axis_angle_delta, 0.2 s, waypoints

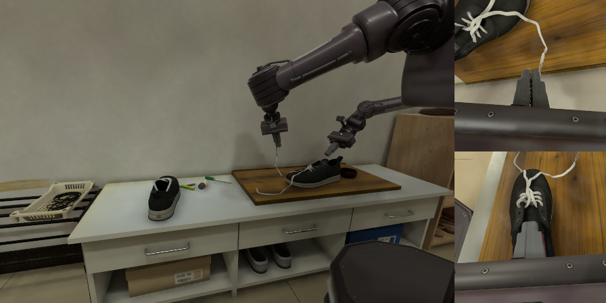R 495 -1 557, -13 75 -64, 99 16 0, 0. L 550 229 596, 22 -39 -89, 52 82 -23, 1. Base. Camera -331 704 808, 94 -25 -25, -25 -97 2

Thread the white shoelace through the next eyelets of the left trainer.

right position: 0.0 0.0 0.0
left position: 0.4 -3.3 -1.6; rotation: -0.47 0.46 0.75 13.3; gripper: 0.2
base: 0.0 0.0 0.0
